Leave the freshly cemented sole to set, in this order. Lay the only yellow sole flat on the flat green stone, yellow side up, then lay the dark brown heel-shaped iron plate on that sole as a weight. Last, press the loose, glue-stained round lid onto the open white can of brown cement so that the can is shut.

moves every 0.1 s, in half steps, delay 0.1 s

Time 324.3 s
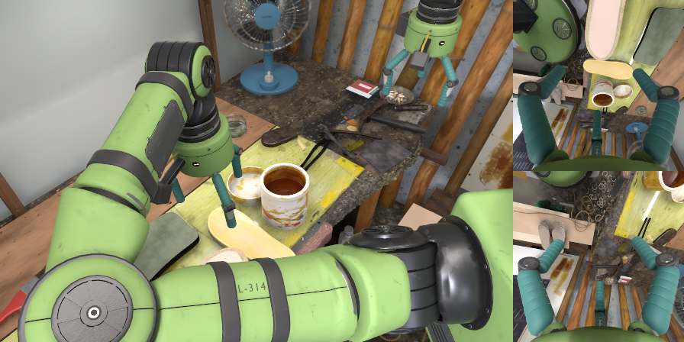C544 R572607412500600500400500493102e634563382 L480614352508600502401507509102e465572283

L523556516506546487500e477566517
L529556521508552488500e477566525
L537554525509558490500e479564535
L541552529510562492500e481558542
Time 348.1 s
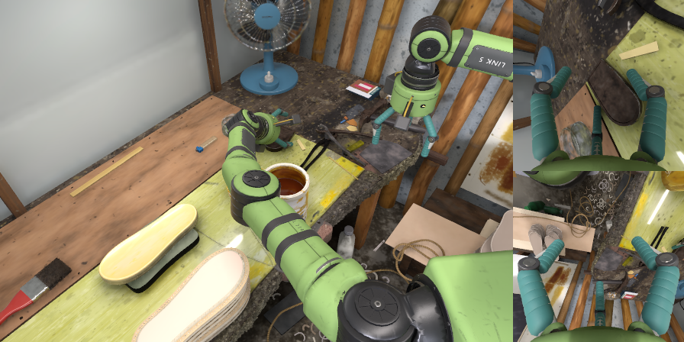C544 R572638412500600500400500493102e634594382 L510681478543562566556540427088e494635372

hold
L501502501500498500490
L501502501500498500490
L501502501500500500467
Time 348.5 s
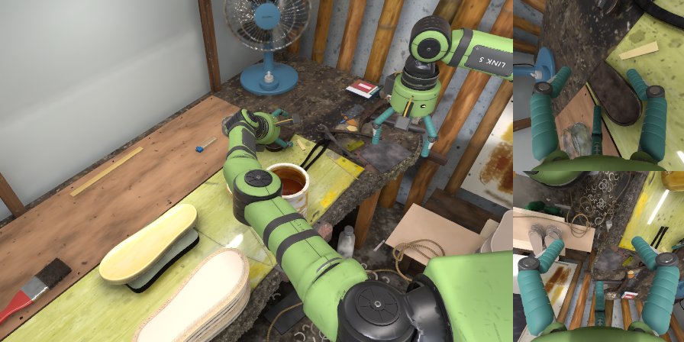C544 R572638412500600500400500493102e634594382 L510681478543562566555540427088e495635372

hold
hold
hold
hold
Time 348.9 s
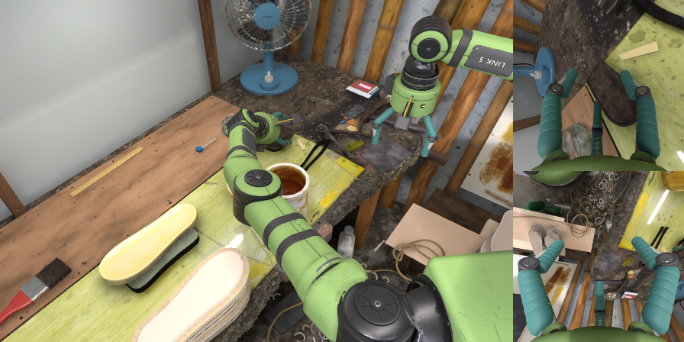C544 R572638412500600500400500493102e634594382 L510681478543562566555539427071e495635372

hold
L500494500
L499484499
L490470488
L478454474
L456448447
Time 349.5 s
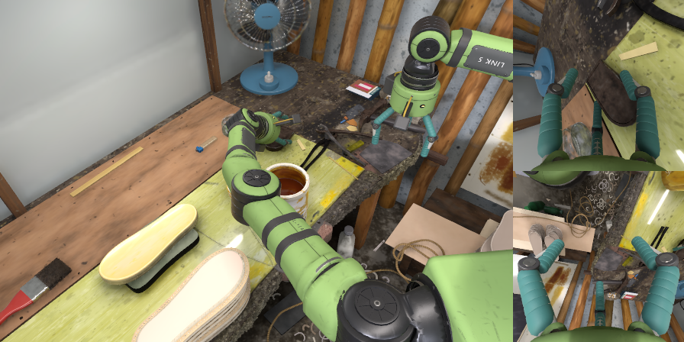C544 R572638412500600500400500493102e634594382 L510680478543562565555539426070e493634371

L440450424501502499500
Re500500500 L426458406501504499500e402466408
L419462396501506499500e409472401
L417464392
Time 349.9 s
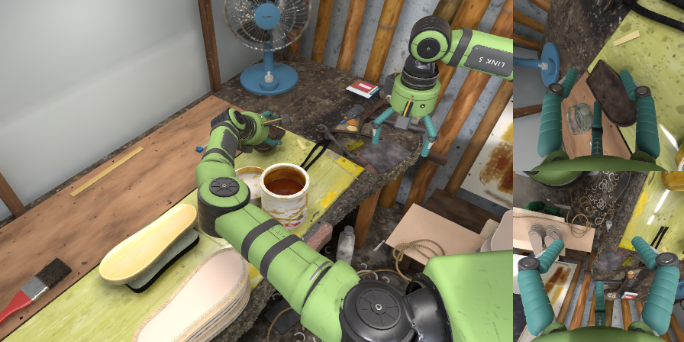C544 R572638412500600500400500493102e634594382 L501673467543562566555540426070e478629360

L417466392500506500500
L417468392
L417468392500506500500
L416472391
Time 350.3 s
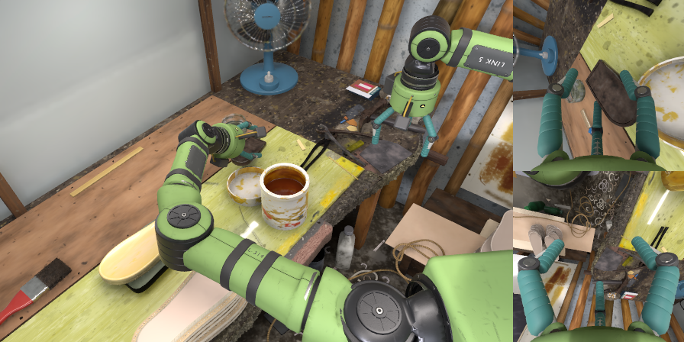C544 R572638412500600500400500493102e634594382 L487668448545562564553540425070e466626342

L416476391501506499500
L414484389
L413490391500506500500
L414494389
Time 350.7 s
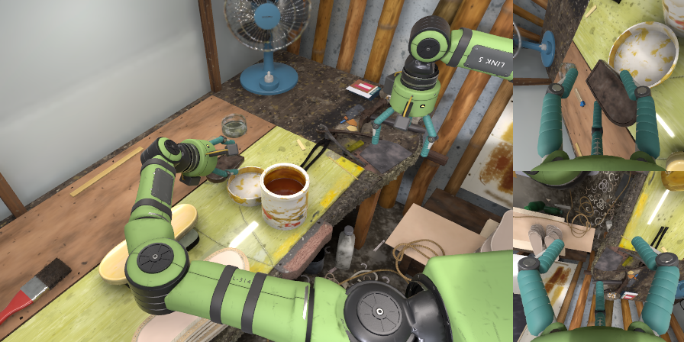C544 R572638412500600500400500493102e634594382 L472664430547561564551540424070e459627325

L414496389500504500500
L414496389500504500500
L413496391501506499500
L413494391
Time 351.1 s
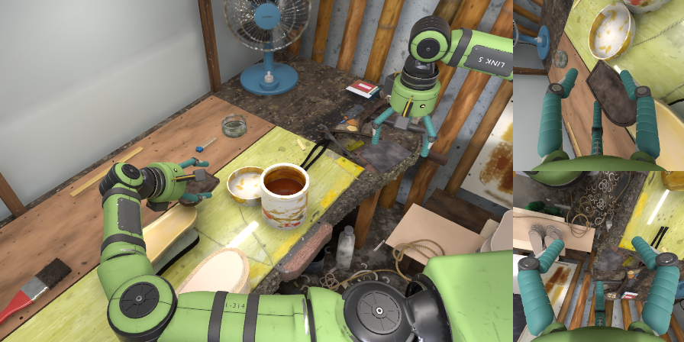C544 R572638412500600500400500493102e634594382 L457664411548562562549539422070e457628311

L414496392500504500500
L419496396500504500500
L428496404500504500500
L444496425
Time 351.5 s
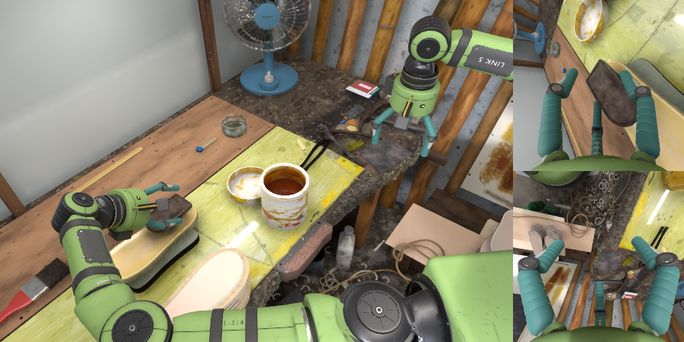C544 R572638412500600500400500493102e634594382 L443664392550561561547539421070e457629302

L461496448
L479496473500502500500
hold
hold
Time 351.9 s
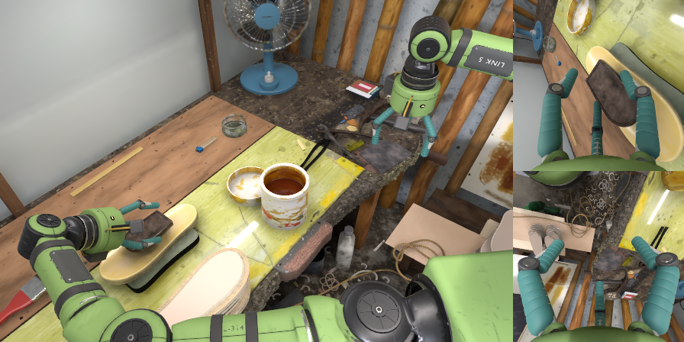C544 R572638412500600500400500493102e634594382 L435664382551561560547539421070e457629300

hold
hold
hold
L501494499
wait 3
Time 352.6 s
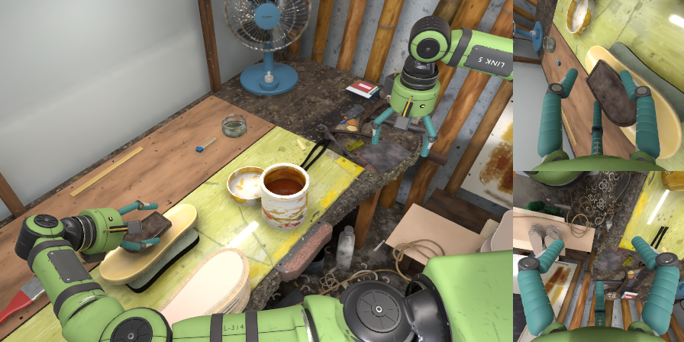C544 R572638412500600500400500493102e634594382 L435664381551561560546539420070e457629300

hold
L499506499501502501500
L499518499
L499528499501504501500
L500530500
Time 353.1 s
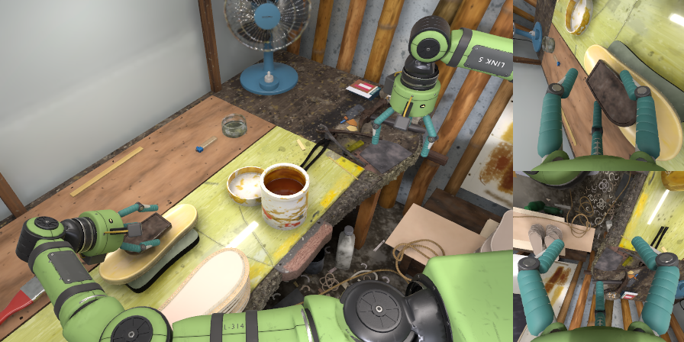C544 R572638412500600500400500493102e634594382 L434666381552561560545540420070e457629301

L500524500
L500516500499500501500
hold
L501504499500500500520
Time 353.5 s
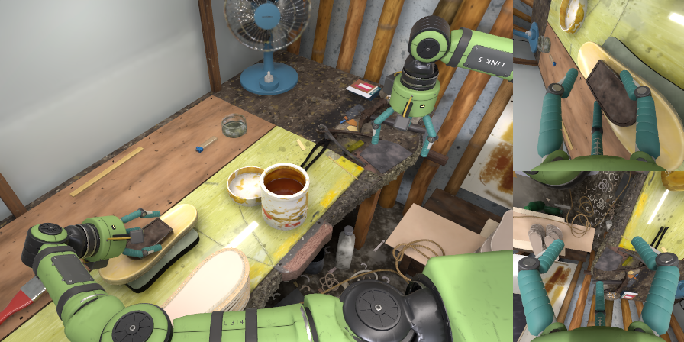C544 R572638412500600500400500493102e634594382 L434671381552561559544540420071e457629302

hold
hold
hold
hold
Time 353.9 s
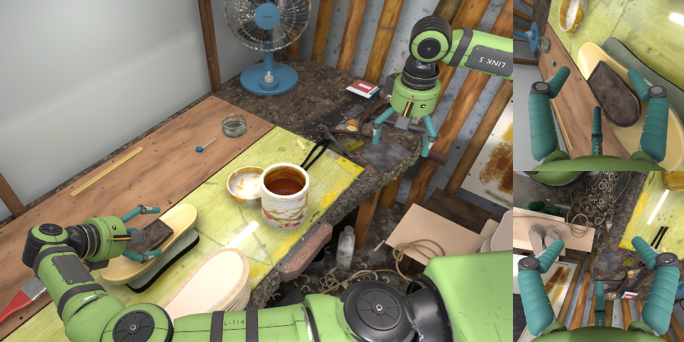C544 R572638412500600500400500493102e634594382 L434671381552561560544540420091e457629302

hold
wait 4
L499500499
hold
hold
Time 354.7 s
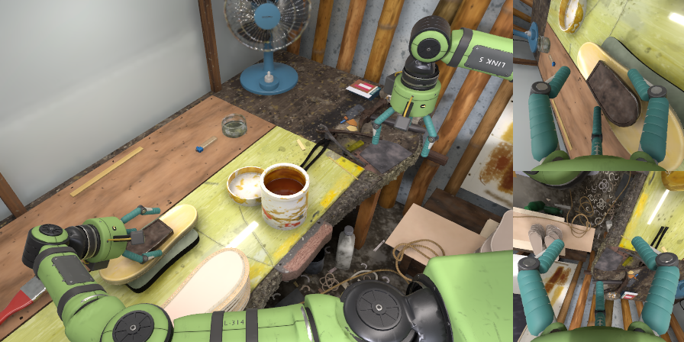C544 R572638412500600500400500493102e634594382 L434671381552561559544540420091e457629302

hold
R499500499503498506500 L500494500
R498500496508496510496 L501486501499500501497
R497502492514492518500 L505474507499502504500
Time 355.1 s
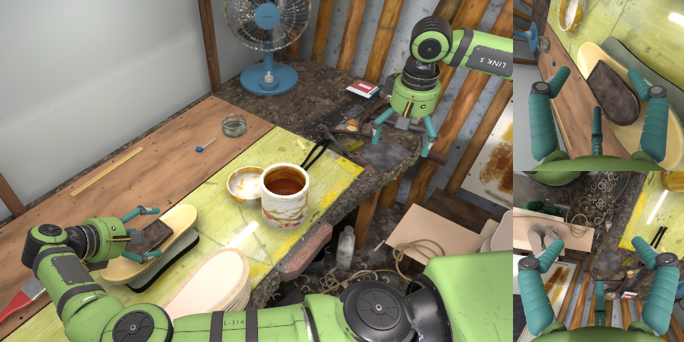C544 R572638411499600501400499492102e635594382 L434671381552561559544540420091e457629302

R494502486520488526493 L512468514496506507494
R491500483523486534500 L522472526494512513500
R489500482526484537497 L536480538490518520493
R489500482526484537500 L546490550487524526500
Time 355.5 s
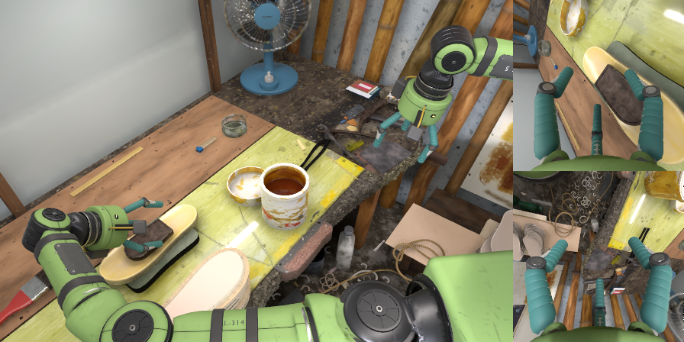C544 R571638409482598512402484484093e645594382 L437666384551566555539540417080e457628303

R491500481526484537496 L552500558484528532492
R491500481524484539500 L554506563483528533500
R492500482526484540497 L555506564483528536492
R491498481527484538500 L557506562483530536500
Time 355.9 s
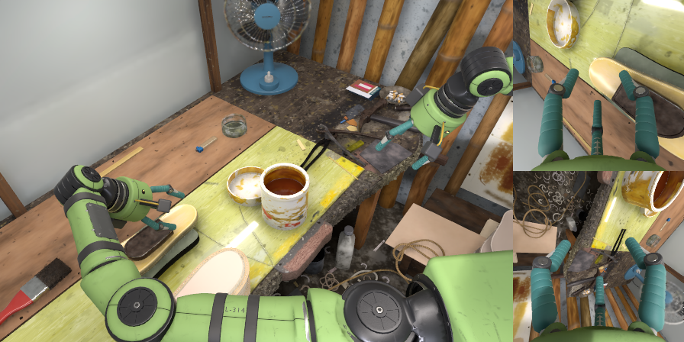C544 R569639406460588524410467472086e659598381 L445666394546579540517537409065e457627311

R491498481526484537497 L557506562485530535493
R491498481526484537500 L555508564483530533500
R491500481526484537497 L555508564483530533493
R492498479527482538500 L557506565482530535500
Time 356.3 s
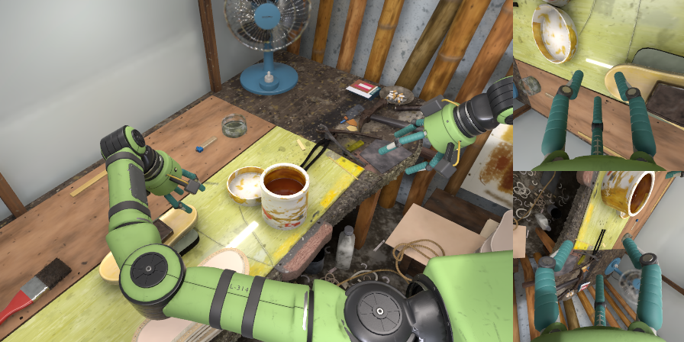C544 R567638403439572532423454457079e670604380 L455667405534591525493528404051e459626324

R492498479527482538497 L555506564483528536492e535478592
R492496479526484537500 L555506564483528536500e544472591
R490498478526484537496 L553504564485528535494e551472592
R492498476526484537500 L549504559484528532500e555480588
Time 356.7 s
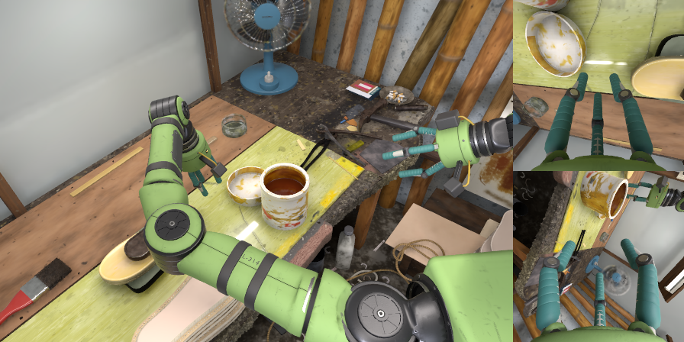C544 R566638399421551535439446442073e680614377 L465668416517598510472514405036e465622340

R493498478526484537497 L545502552486524528500
R493496478527484538500 L534502539490518520500
R492496476527482538497 L522502526494512516500
R492498476526484537500 L511502515
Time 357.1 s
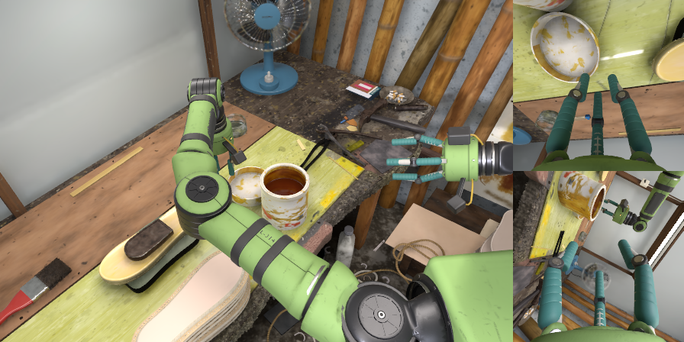C544 R564637396409526533458445428066e685627375 L472668425502600500458501409033e474619354

R495498479526484534500e510606474
R496498483521488527500
R498498490515492519500
R500498494508496512500
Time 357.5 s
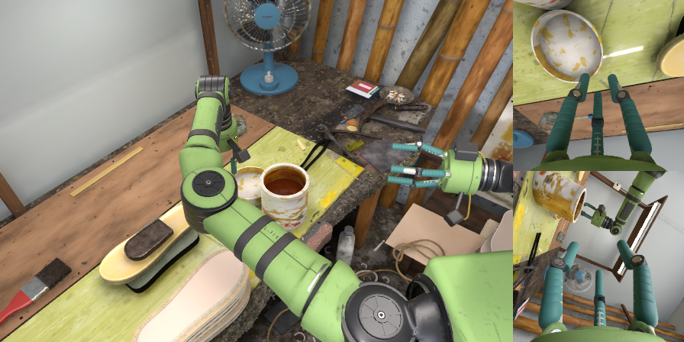C544 R564637392404504527475449418065e687644371 L473669426499600500456499410033e476619357

R500500497
hold
hold
hold
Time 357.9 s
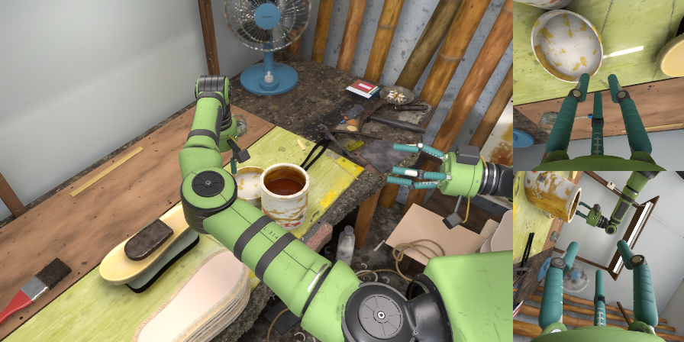C544 R564637391403500526478450416065e687649369 L473669426500600500456500410033e476619356

L500512500
L500526500
L499546499
L500558497
L501560499500500497500
